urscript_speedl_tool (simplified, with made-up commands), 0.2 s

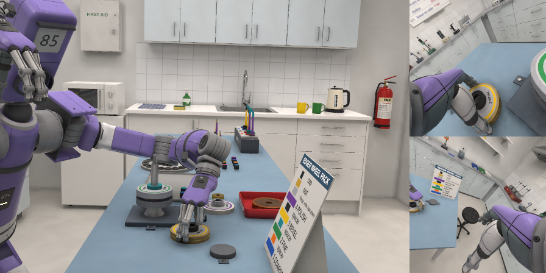R -335 64 779, 0 100 0, 88 0 -48, 96, tips 15 -12 123, 21 106 124, 4 106 125, -13 107 122. L -23 408 1024, -4 100 -1, 32 2 95, 96, tips 15 8 123, 24 -104 125, 6 -103 125, -10 -40 66. Base. Camera 427, 1 17 99, 100 -3 0

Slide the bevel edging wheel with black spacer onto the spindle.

right: speedl(in_tool([0.000, 0.000, 0.000, 0.00, 0.00, 0.00]), a=5)
right: rq_move(0)
right: set_thumb([0.000, 0.000, 0.000])
right: set_index([0.000, 0.000, 0.000])
right: set_middle([0.000, 0.000, 0.000])
right: set_ring([0.000, 0.000, 0.000])
left: speedl(in_tool([0.000, 0.000, 0.000, 0.00, 0.00, 0.00]), a=5)
left: rq_move(43)
left: set_thumb([0.000, -0.080, 0.013])
left: set_index([-0.005, 0.046, 0.017])
left: set_middle([0.000, 0.034, 0.004])
left: set_ring([0.000, 0.000, -0.007])
set_base([0.000, 0.000, 0.00])
